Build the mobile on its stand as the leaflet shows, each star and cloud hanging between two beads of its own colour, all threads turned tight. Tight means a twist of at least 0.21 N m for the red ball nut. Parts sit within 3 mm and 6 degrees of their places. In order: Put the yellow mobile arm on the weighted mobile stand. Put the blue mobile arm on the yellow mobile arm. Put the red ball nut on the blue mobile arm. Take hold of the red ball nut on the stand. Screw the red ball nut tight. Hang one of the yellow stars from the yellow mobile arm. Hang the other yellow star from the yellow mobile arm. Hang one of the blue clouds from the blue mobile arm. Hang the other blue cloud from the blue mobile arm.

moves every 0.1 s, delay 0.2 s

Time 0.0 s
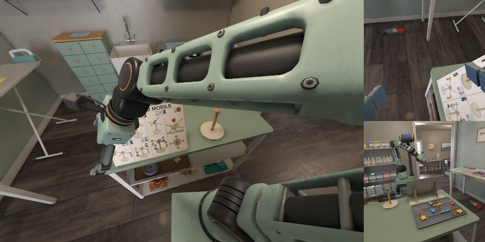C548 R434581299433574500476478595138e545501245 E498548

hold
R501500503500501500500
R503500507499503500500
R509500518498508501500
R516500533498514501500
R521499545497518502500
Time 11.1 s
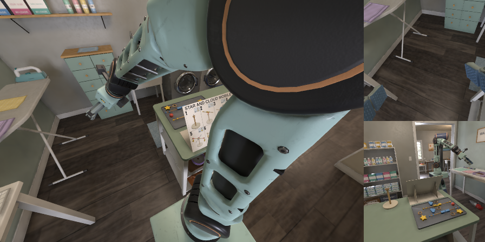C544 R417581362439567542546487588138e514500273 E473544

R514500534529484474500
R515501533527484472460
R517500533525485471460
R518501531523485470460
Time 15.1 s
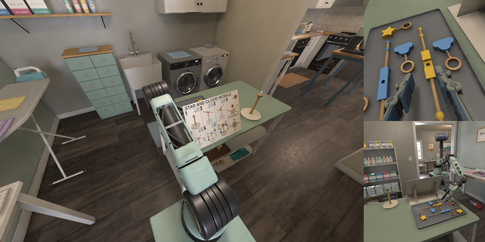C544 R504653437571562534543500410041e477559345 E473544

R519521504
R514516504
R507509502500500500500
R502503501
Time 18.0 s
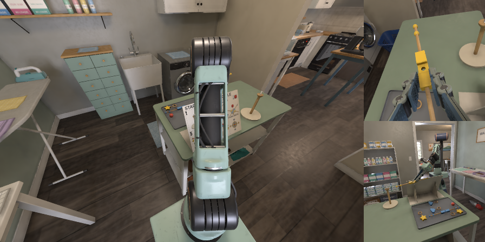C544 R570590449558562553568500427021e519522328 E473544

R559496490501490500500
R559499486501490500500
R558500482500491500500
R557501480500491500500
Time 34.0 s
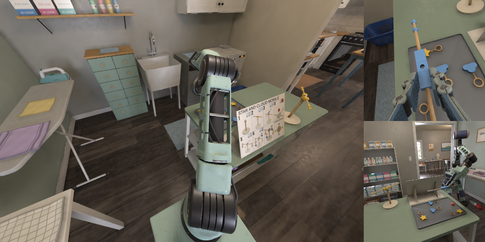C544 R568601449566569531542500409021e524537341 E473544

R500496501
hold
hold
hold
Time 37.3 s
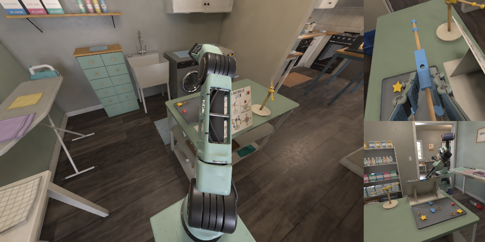C544 R568593449567568531542500409021e523536340 E473544

B500462499
B500461499
B499461499
B499460500
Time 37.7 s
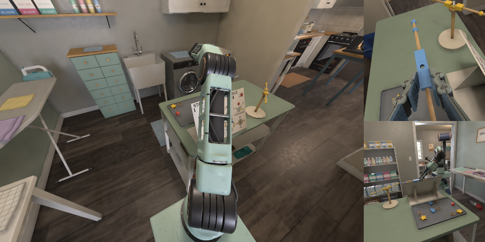C544 R568593449567568531542500409021e523536340 E473544

B499459500
B500460499
B500460499
B500459499
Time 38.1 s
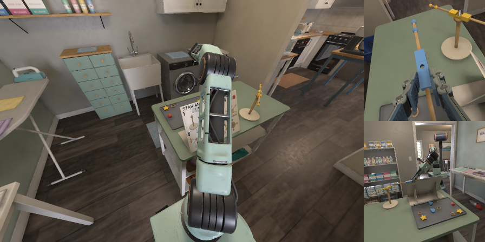C544 R567593449567568531542500409021e523536340 E473544

B499460499
B499462499
B499462500
B500463500
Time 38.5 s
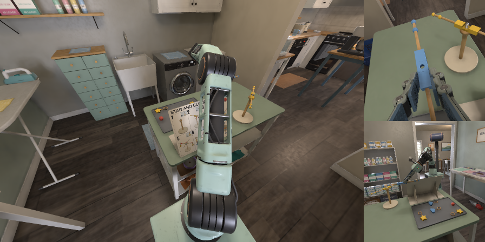C544 R568594449567568531542500409021e525536341 E473544

B500464499
B499465499
B499466500
B500467500
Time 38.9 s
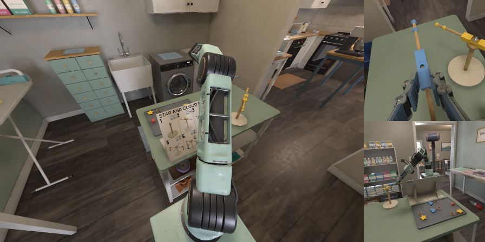C544 R568593449567568531542500409021e523536340 E473544

B500469499
B500471499
B499474499
B499475500
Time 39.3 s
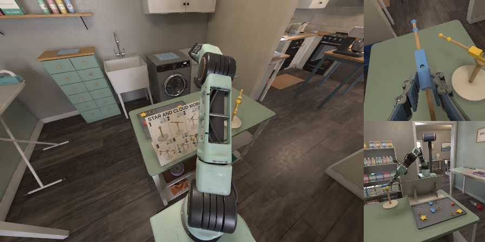C544 R568593449567568531542500409021e523536340 E473544

B500477500
B500479500
B500482499
B500484500
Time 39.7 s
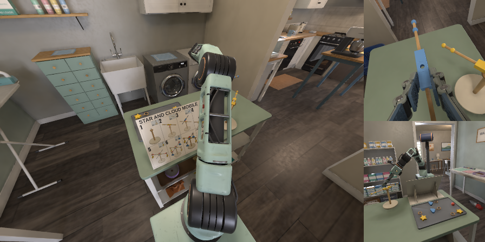C544 R567593449567568531542500409021e523536340 E473544

B500486500
B500488500
B500492500
B500495500
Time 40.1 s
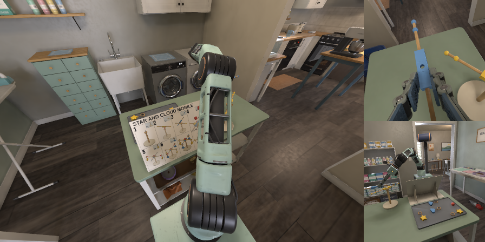C544 R567593449567568531542500409021e524536340 E473544

B499497500
hold
hold
hold
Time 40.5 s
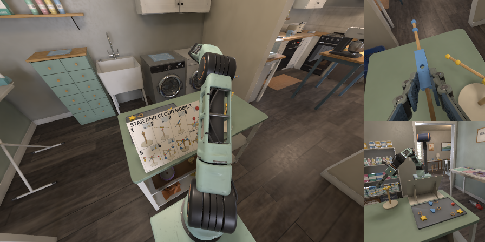C544 R568593449567568531542500409021e523536340 E473544

R499486496500502500500
R498475491500506500500
R493479478500514500500
R490493467499523500500
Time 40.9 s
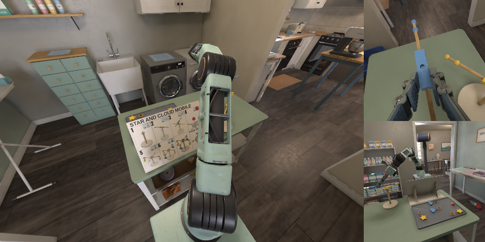C544 R567592448567568530541500409021e523535339 E473544

R488499460499528500500
R487501455499531500500
R486503452499532500500
R486508453499532501500
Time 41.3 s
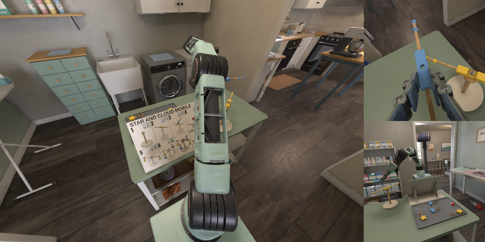C544 R562586433573568506507501400021e516538342 E473544

R487524456499531501500
R489538462498527500500
R492538474498519500500
R495528485499510501500
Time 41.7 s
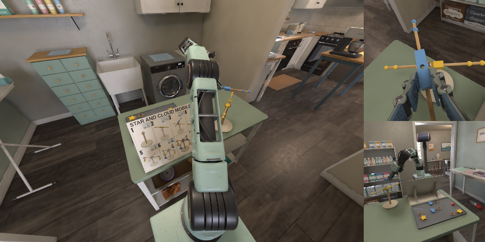C544 R557590417569569478468501405021e514541345 E473544

R499514493500504501500
hold
hold
R500500500
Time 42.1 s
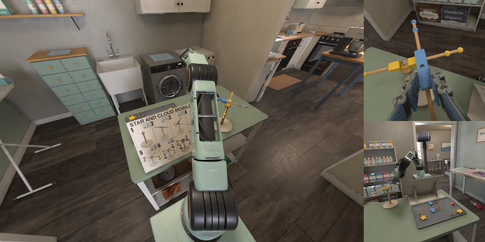C544 R554602409563569464452499412021e514544347 E473544

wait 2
R506500502
R513501505
R524503508
R531504511
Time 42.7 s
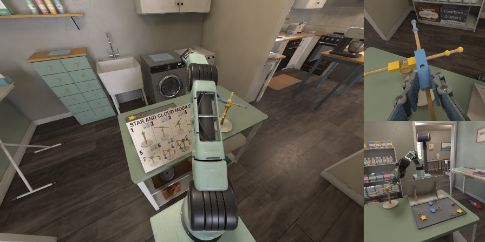C544 R555602409563569465452499413021e515545347 E473544

R531506511
R526508510
R516511506
R507512502501500499500
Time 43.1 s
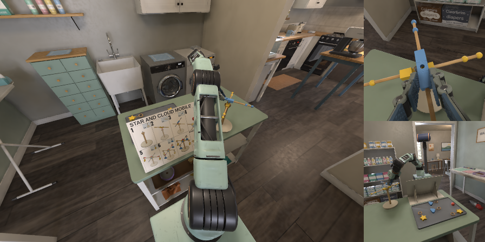C544 R568604413563569464451499413021e521554351 E473544

R501511500
R500507501
R499505501
hold
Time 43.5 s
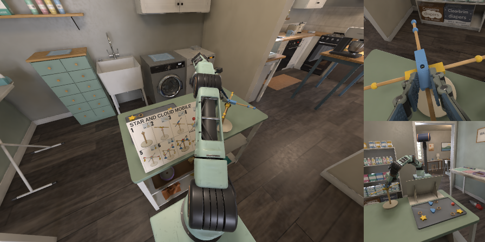C544 R571608414563569464451500413021e521554351 E473544

hold
R500502500
R501499500
hold
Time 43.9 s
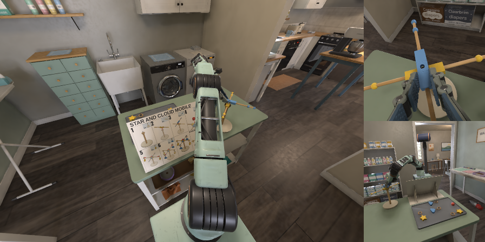C544 R571608414564568464451501413021e521555352 E473544

R501500500
R500503500
R500505500
hold
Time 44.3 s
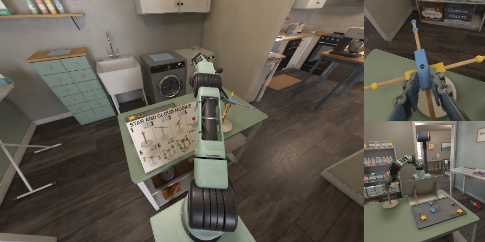C544 R571608414563569465451500413021e521554351 E473544

hold
hold
R500502500
R499500501
hold
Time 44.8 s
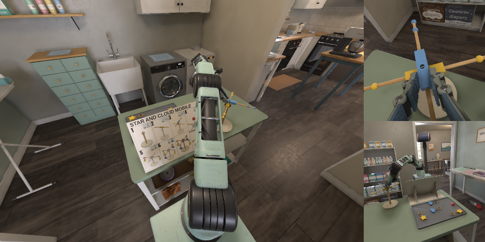C544 R571608414564568465451501413021e521554352 E473544

R500500501
R501503501
R501505501
hold
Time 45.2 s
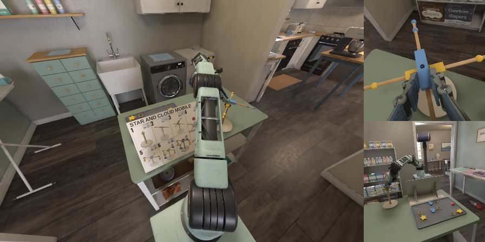C544 R571608414563569465451500413021e521555352 E473544

hold
hold
R500502501
R499500501
hold
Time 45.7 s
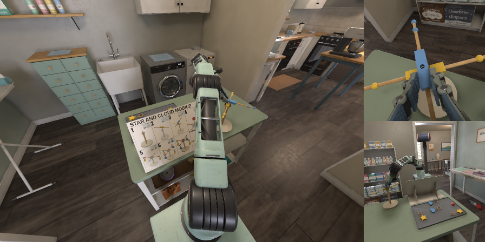C544 R571608415564568464451500413021e521555352 E473544

hold
R499502500
R500504501
R500504501
hold
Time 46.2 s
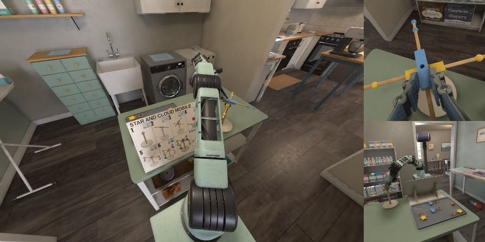C544 R571609415563569465451500413021e521555352 E473544

hold
R500504500
R500507500
R500509500
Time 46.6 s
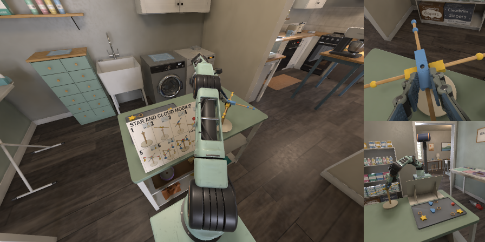C544 R571609415563569464451500413021e521555352 E473544

R500508500
R500505500
R500502500500500500521
R500501500
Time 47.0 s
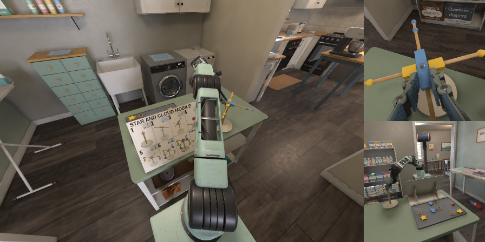C544 R571613414563569465451500413021e521556352 E473544

hold
hold
hold
hold
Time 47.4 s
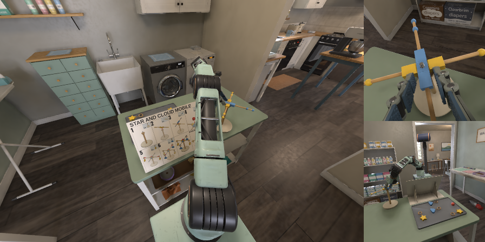C544 R571613414563569465451500413042e521556352 E473544

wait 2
R499486500
R498471501
R494454499501501500500
R488446496502502500500
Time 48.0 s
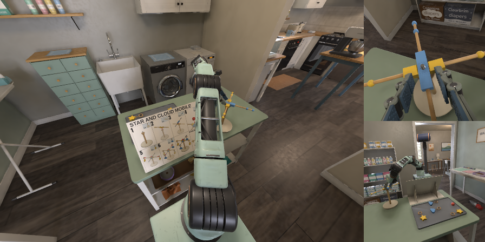C544 R571609414563569465451500413042e521555352 E473544

R474443489506506501500
R460450483510509501500e490466482
R450466479512512502500
R444483477514514502510
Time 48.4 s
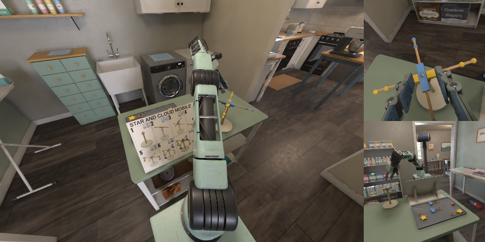C544 R559584411560573467445508417042e517546347 E473544

R442495479513514503500
R441499481513515503500
R440501483513516504500
R440501484513516504500
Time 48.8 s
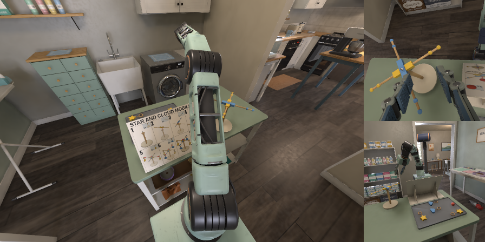C544 R538580404553580471431520430052e512533339 E473544

R440500486512516505500
R440500488511516505500
R440501491511517505500
R440501493511517505500
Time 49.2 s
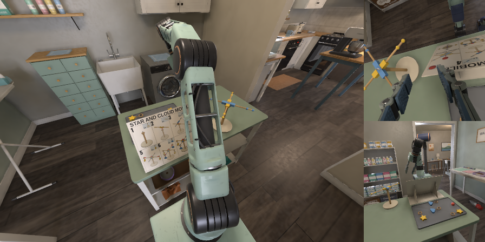C544 R509580398542588477415529456052e503525330 E473544

R441503495510516506500
R440507496509517506500
R441520498509517506500
R440534500509517506500
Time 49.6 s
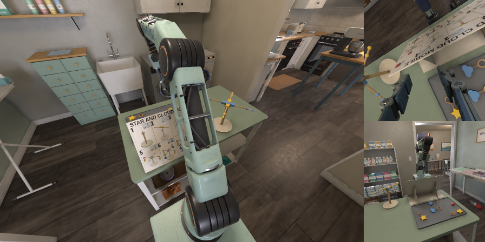C544 R486581396532593482406529480052e497524328 E473544

R440546501508518506500
R439554504508518506500e482515508
R439556506508518507500
R439556507507518508500
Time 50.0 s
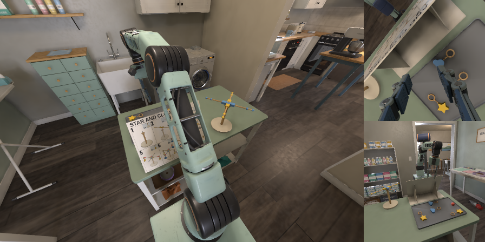C544 R456600398521597488403522512052e487530330 E473544

R439556509507517508500
R438558512506518508500
R441557513506517508500
R447556514505516507500
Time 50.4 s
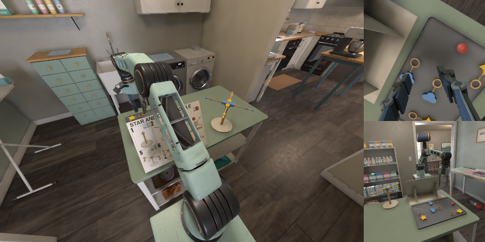C544 R433621401510599493408512536052e478539334 E473544

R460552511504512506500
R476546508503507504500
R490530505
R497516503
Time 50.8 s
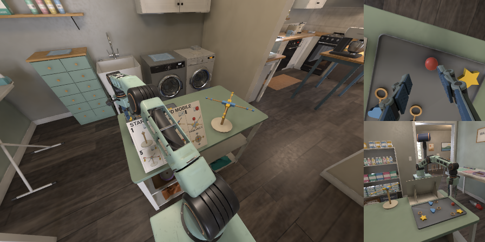C544 R414644406502600498417503555052e467558339 E473544

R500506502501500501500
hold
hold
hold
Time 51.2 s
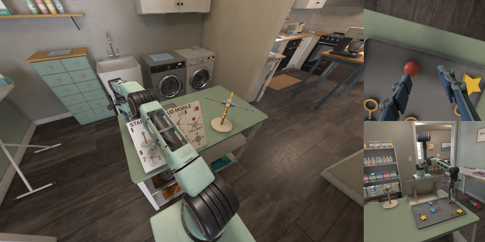C544 R412650407500600499417501556052e465563340 E473544

hold
R507500492
R513500484
R517499480501500501500
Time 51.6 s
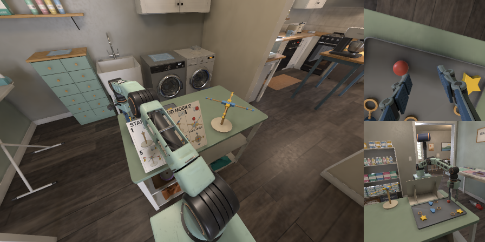C544 R412650407500600499417501556052e465563340 E473544

R516499482
R510499489
hold
R500501500
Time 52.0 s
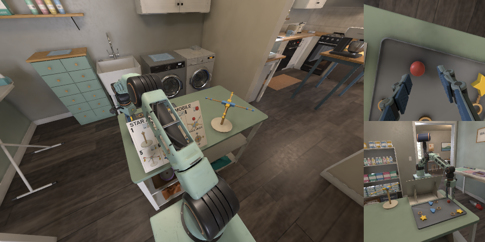C544 R419650399499600500417499556052e470547335 E473544

hold
R500501500
R501507499
R502514497500500499500
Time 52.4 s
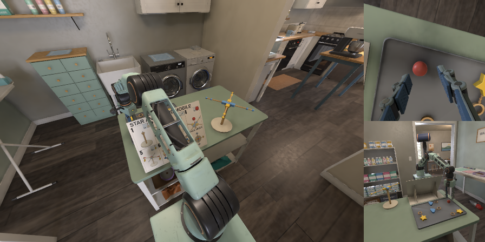C544 R419650399499600500417499556052e471547335 E473544

R503524495
R503530495
R503524497
R501511499500500500500
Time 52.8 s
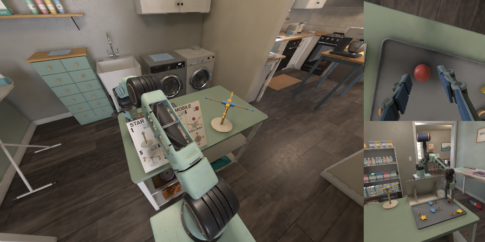C544 R420660397500600500417500556052e469550336 E473544

R500504500
hold
hold
hold
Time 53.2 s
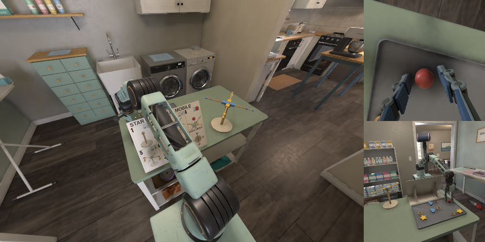C544 R420663397500600500417500556052e469551337 E473544

R501500500500500500465
hold
hold
hold
hold
